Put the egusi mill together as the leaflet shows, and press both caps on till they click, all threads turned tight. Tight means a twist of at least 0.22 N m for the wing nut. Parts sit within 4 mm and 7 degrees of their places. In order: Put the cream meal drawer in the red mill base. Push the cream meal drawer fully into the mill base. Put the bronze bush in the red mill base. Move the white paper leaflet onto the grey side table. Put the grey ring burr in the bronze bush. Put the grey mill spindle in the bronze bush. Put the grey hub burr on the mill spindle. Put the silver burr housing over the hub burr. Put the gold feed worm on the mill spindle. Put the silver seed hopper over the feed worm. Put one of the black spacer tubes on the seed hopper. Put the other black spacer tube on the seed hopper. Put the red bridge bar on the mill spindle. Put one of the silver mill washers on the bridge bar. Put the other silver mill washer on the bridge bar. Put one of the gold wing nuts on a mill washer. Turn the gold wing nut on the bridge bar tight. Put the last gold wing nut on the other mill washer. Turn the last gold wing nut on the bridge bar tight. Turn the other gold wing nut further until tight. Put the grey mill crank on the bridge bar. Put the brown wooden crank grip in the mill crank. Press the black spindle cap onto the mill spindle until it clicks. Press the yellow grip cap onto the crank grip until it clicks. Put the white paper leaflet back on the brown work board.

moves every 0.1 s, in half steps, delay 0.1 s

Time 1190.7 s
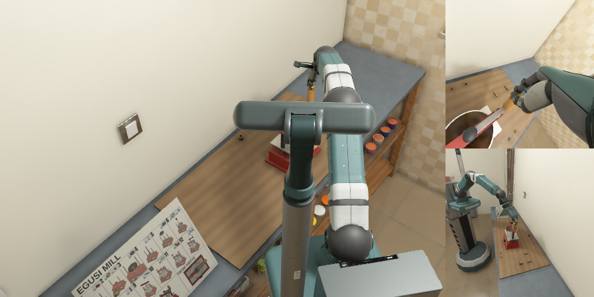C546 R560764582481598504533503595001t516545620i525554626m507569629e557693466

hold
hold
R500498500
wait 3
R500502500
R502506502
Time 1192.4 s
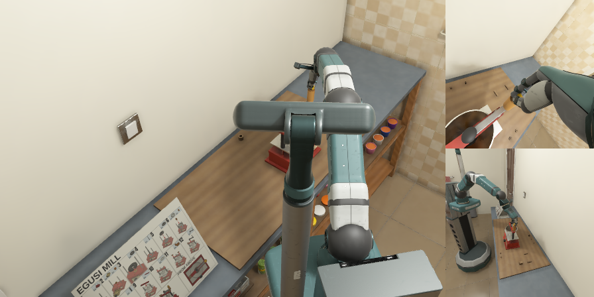C546 R560767583481598503533504594001t516545620i525554626m507569629e557694467

R500512500
R500516500
R498518500
R498522498
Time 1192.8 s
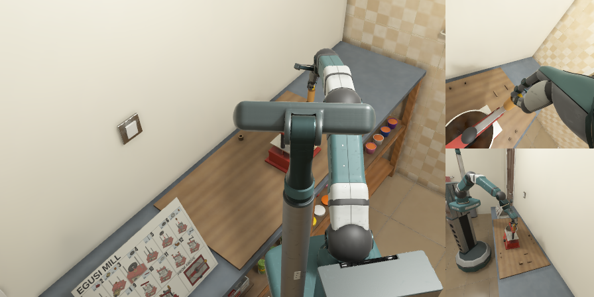C546 R560767583481598504533502594001t516545620i525553626m507569628e558695467

R498526498t502508496
R498526498
Rt503509496
hold
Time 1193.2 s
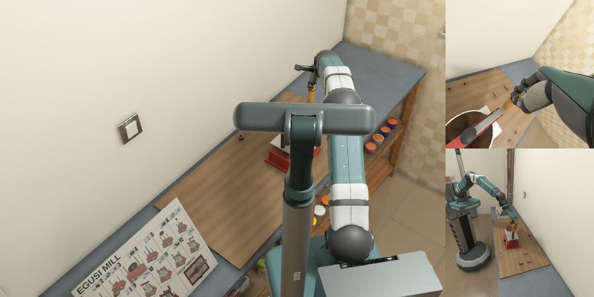C546 R561768583481598505533501594002t518544620i525553626m507568627e558694467

Rm500492498
hold
hold
R496532499
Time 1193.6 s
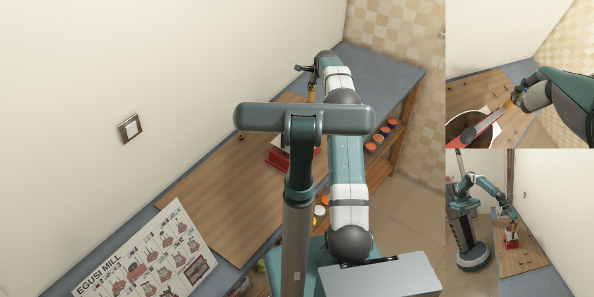C546 R561768583481598505533501594002t518544620i525554626m507569627e558694467

R496536499
R496538499
hold
hold
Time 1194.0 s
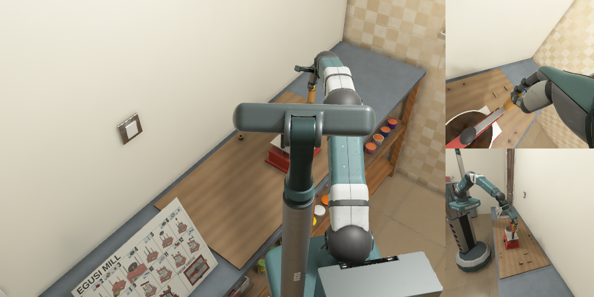C546 R561768583481598506533500594002t519544620i525554626m507568626e558694467

R494528499
R494518501
R496510501
R496502501
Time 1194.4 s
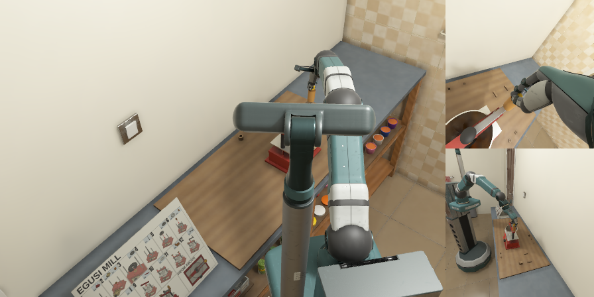C546 R561768583481598504533502594002t519545620i525554626m507569627e558694467

R496502501
Rt500508496
hold
R498504500t499508496
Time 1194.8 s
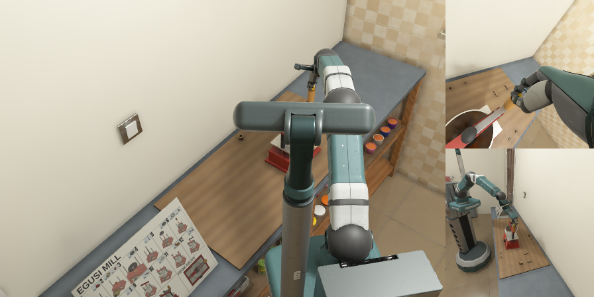C546 R560767583481598504533503594002t518545620i525555626m507569628e558694467

Rt499506497m500493498
Rt500502499m500498499
Rt501499500i500501500m500501500
Rt501497500i500504500m500503500
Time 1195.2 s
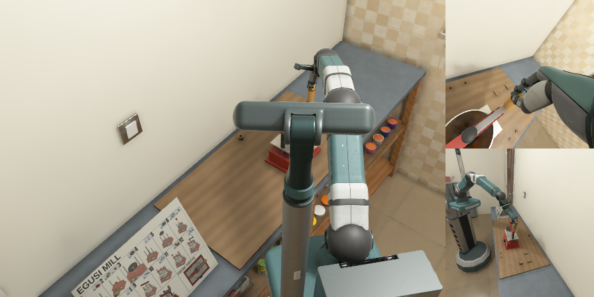C546 R560768583481598503533503594003t518544620i525555626m506570628e558694467

Rt501495501i500506500m500505500
Rt499486503i499516499m500505498
Rt497484504i499512499m500500498
Rt497489503i499507499m500495498
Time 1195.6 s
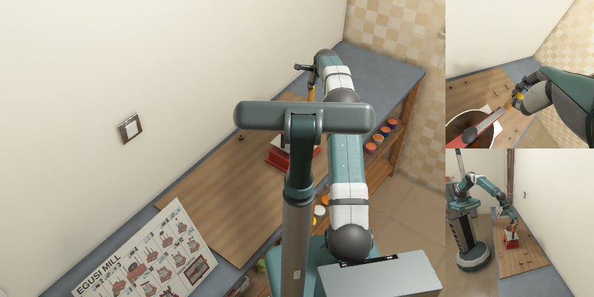C546 R560768583481598503533504594023t517532623i525567625m506575626e557695467

Rm500493499
Rt499498500i500499500
Rt499499500
hold
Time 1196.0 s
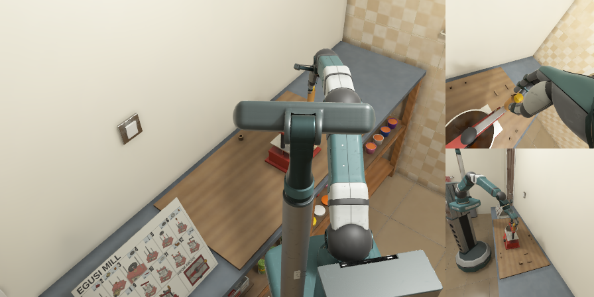C546 R560768583481598503533504594026t515527624i524568625m506568625e557695467

hold
R500498500500496498500m500498500
R500498502499494496500
R500498502501492494500
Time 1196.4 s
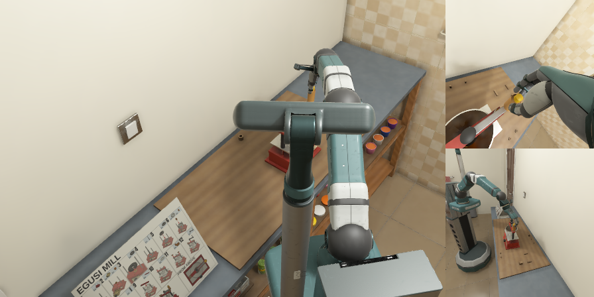C546 R560768583482598502531503595026t515527624i524568625m506567625e557695467

R500498502501492494500
R500496502499492494500m500501500
R500496502499492494500
R500498502499490494500
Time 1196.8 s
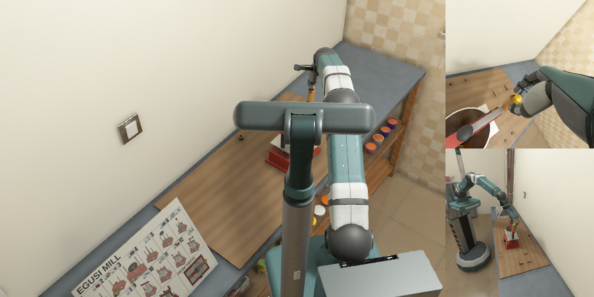C546 R560767583486599501526502597026t515527624i524568625m506567625e557695468

R500496502501492494500
R500496502501492494500
R500496502499492494500
R500498502499492494500
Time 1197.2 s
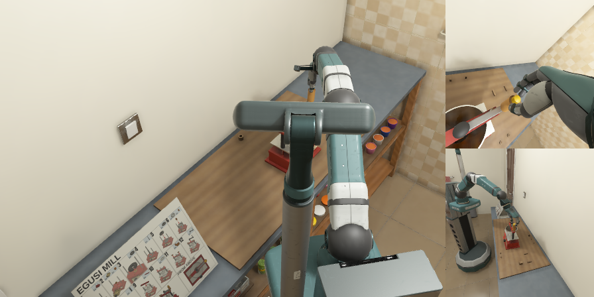C546 R561766584491600501519501598026t515527624i524568625m506568625e557696468

R500498502499492494500
R500498502501492494500
R500496502501492494500
R500496502499492494500
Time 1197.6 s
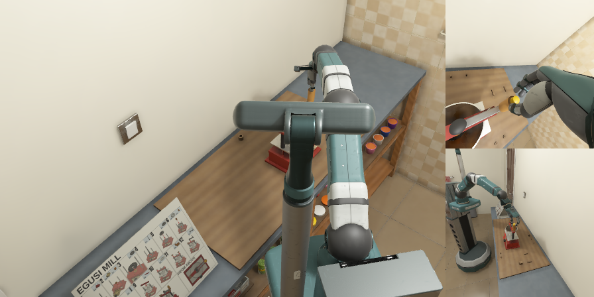C546 R561766584495600501513500599026t515527624i524568625m506568625e557696468

R500498502499492494500
R500500502499492494500
R500498500501492494500
R500498500
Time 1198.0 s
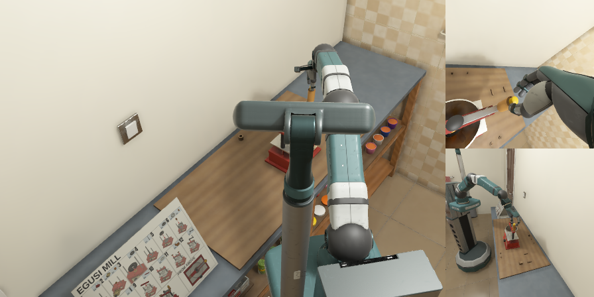C546 R561766585500600500507500600026t515527624i524568625m506568625e557697469

hold
hold
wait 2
Rt500504500i500495500m500495500
hold
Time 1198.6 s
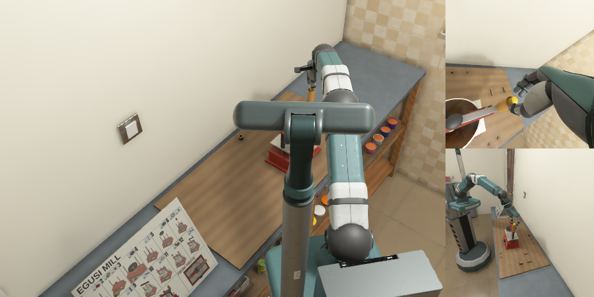C546 R561765585500600500507500600025t515527624i524567625m506567625e557697469

Rm500495500
Rt500503500i499495500m500495500
Rt500503500i500495500m500495500
Rt500503500i500495500m500495500
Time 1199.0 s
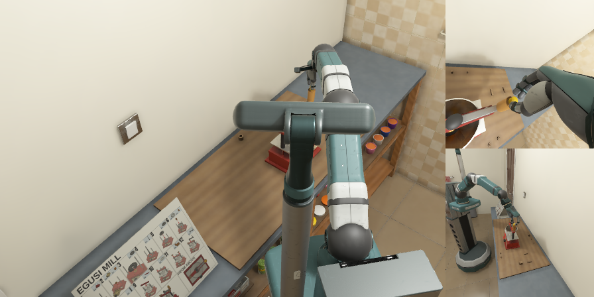C546 R561765585500600500507500600014t515532624i524560625m506560626e557697469

Rt500503500i500495500m500494500
Rt500504500i500495500m500494500
Rt500499500i500495500m500500499
Ri500494500
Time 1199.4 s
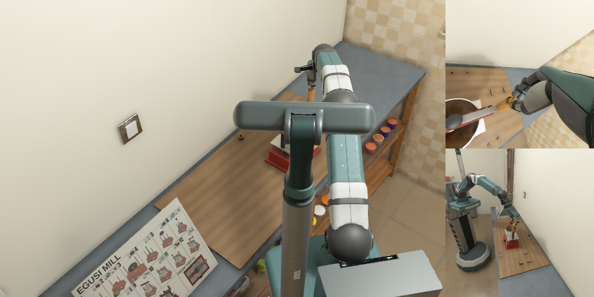C546 R561765585500600500507500600008t515533625i524555626m506556626e557697469

Rt500507498i499497499m500495498
hold
hold
Rm499495498
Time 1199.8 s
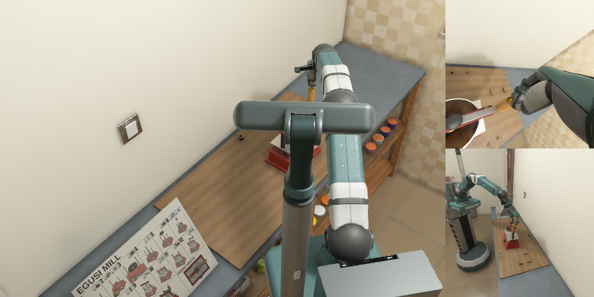C546 R561765585500600501507499600003t515536624i523551625m507556626e557697469

Rm499494497
hold
Rt500504499
R500504500m500495498
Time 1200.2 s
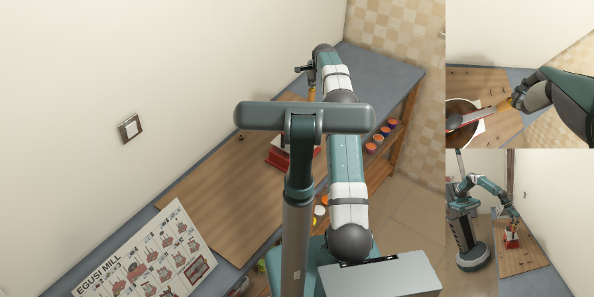C546 R561765585500600501507499600002t515536623i523552625m506556626e557697469

R500508500
R500512498
R498514498
R498518498
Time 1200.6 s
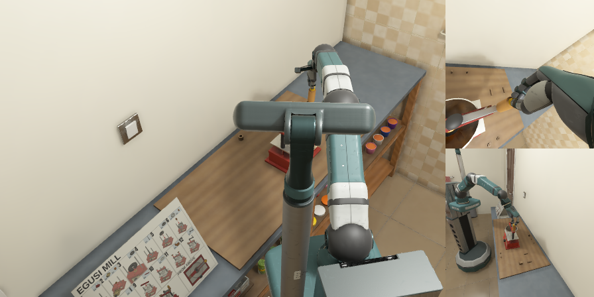C546 R561765585500600501507499600002t515537623i523552625m506556626e557697469

R498522500
R498522498
hold
hold
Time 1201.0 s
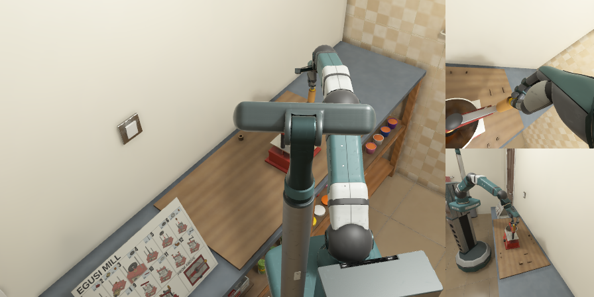C546 R562766585500600502507498600003t515537623i523552625m506557626e557697469

hold
R496526499
R496532499
hold
hold
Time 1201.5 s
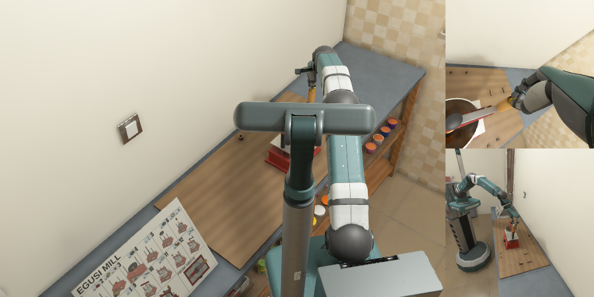C546 R562766585500600502507498600003t516537623i523552625m506557626e557697469

hold
R496522499
R496514499
R496508499
R498502498
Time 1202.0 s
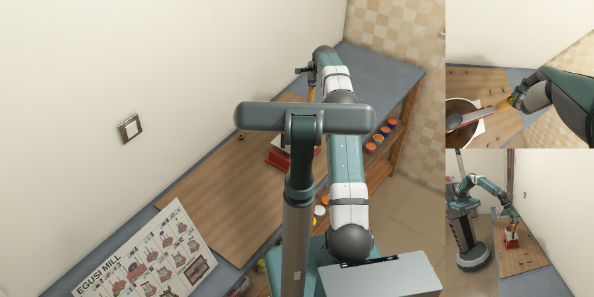C546 R561766585500600501507499600003t516537623i523552625m506557626e557697469

R498502498
hold
R498504500
hold
R500500500
hold
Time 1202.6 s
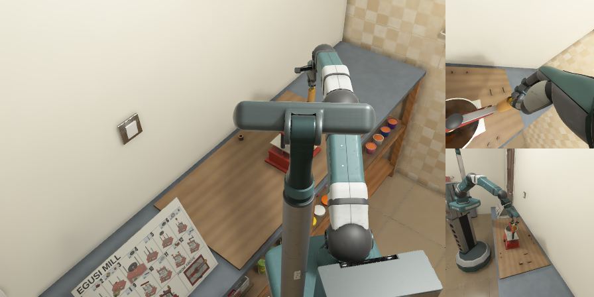C546 R561766585500600500507500600003t516536624i523552625m506557626e557697469

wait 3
Rt500502500m500498499
Rt500499500i500501500m500501500
Rt500497500i500503500m500503500
Rt500495500i500505500m500505500
Rt500486500i500515500m500515499
Rt499486500m500512499
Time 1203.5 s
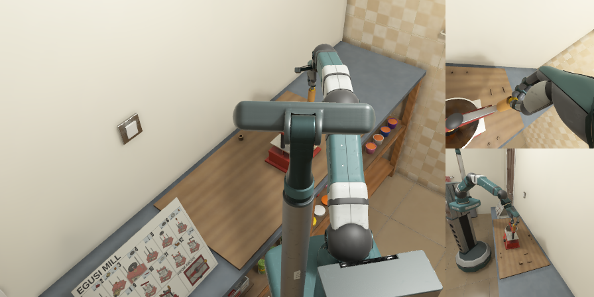C546 R561766585500600500507500600015t516530624i523558625m507563626e557697469

Rt499492500i500511500m500507499
Rt500500501i500505501
Rm500499500
Rt500502500
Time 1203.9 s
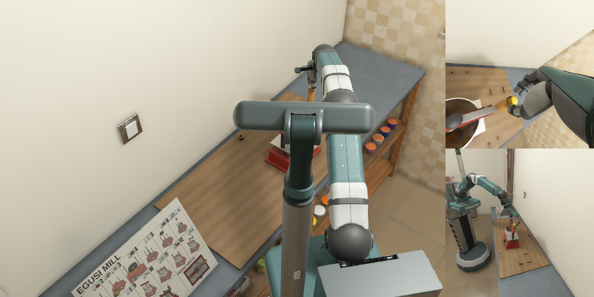C546 R561766585500600500507500600031t515524625i523569626m507570625e557697469

hold
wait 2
R496478499t500496500i500504500m500504500
R489458492500498500500t500493500i500506500m500506500
R466458475498494500500t500494500m500506500
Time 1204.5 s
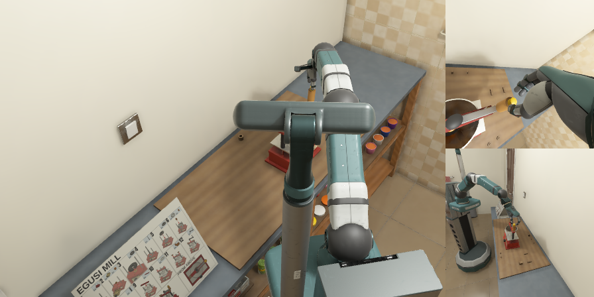C546 R560762584500600500506500600036t515521624i523572626m507573625e557695467

R440474455494490501500
R415488436490486500500
R399496425488484500500
R390500418488482500500
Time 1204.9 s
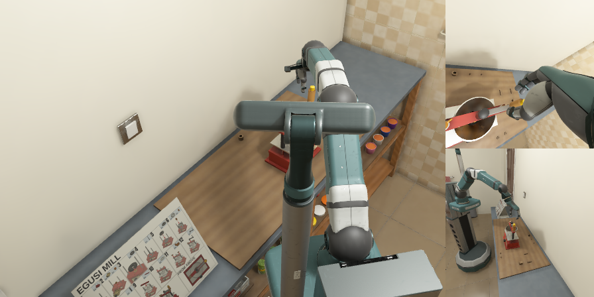C546 R542758569501600494496506600043t515518624i523575626m507576625e551684459

R386500417488482500500
R385500415488480500500
R387500415488478498500
R391502410488478498500
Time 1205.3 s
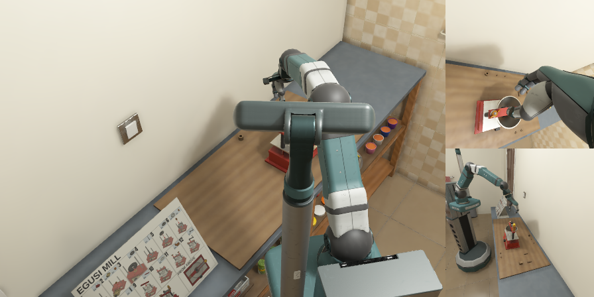C546 R522758553503599487483513598043t515518624i523575626m507576625e543676449

R396502403488478498500
R401500396488478498500
R406500391485478496500
R413500386485478496500
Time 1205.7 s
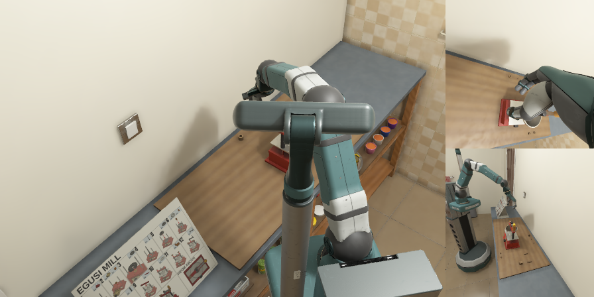C546 R500758529509597478466523591043t515518624i523575626m507576625e538670439

R421500383487478496500
R428500376487476494500
R431500373487476494500
R435502373487476494500
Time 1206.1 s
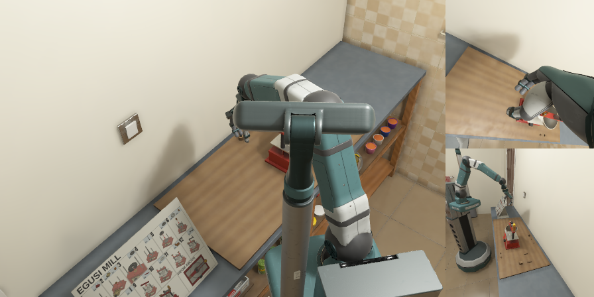C546 R488758507516595473454531583043t515518624i523575626m507576625e535665427

R438504374487474492500
R443518385489476494500
R453536406491480493500
R471546442493488497500
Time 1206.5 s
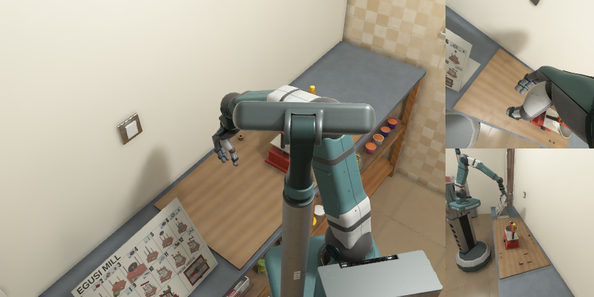C546 R477762483525592470442539571043t515518624i523575626m507576625e534662420

R484546474498494498500
R493530493
hold
hold
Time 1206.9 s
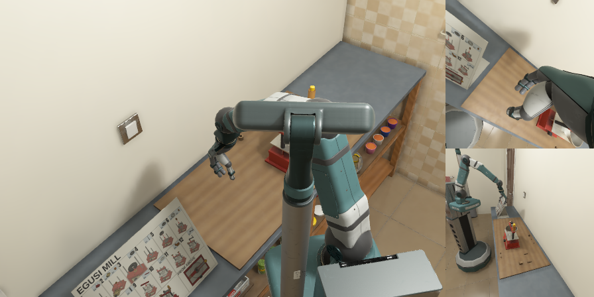C546 R476769480527591469440541569043t515518624i523575626m507576625e531663421

hold
hold
B500500495
B500500485
B500500472
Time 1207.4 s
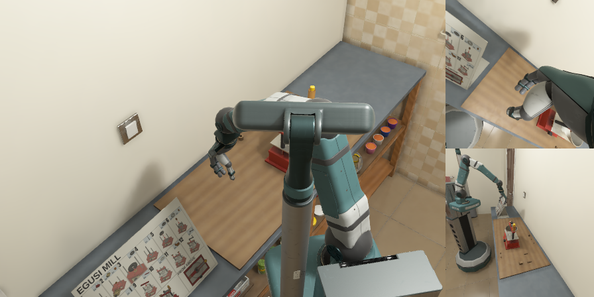C546 R477768481526591469441541570043t515518624i523575626m507576625e532663421

R502500502 B500500461
B500500452
R502500500 B500500444
R502500499 B500500436
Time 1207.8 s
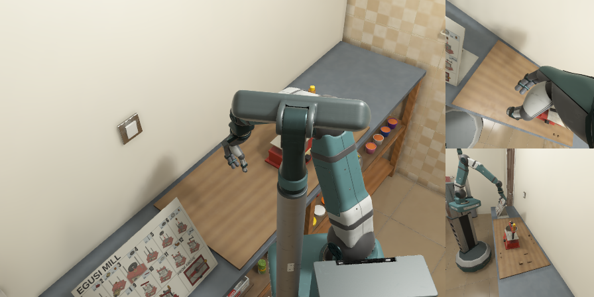C546 R491768491522591466451541577043t515518624i523575626m507576625e537663424

R503500501 B500500429
B500500424
B500500421
B500500419
